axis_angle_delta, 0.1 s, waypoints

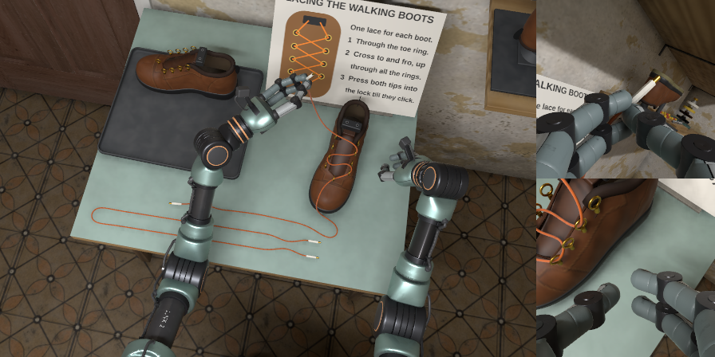R 729 -108 911, 39 38 -84, 74 -67 5, 8, tips 0 -13 146, 12 12 146, -12 12 146. L 754 135 1110, 78 -60 21, -61 -62 49, 0, tips 0 6 146, 12 -4 148, -12 0 147. Base. Camera 142 16 2144, 35 11 -93, 32 -95 1

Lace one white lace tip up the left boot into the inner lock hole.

right position: 0.6 1.2 0.0; gripper: 0.8; thumb: 0.0 0.0 0.0; index: 0.0 0.0 0.1; middle: 0.0 0.0 0.0
left position: 0.5 2.8 -7.8; rotation: 0.81 0.31 -0.50 10.3; gripper: 0.0; thumb: 0.0 -0.5 -0.2; index: 0.0 0.5 -0.2; middle: 0.0 0.3 -0.2
base: 0.0 0.0 0.0
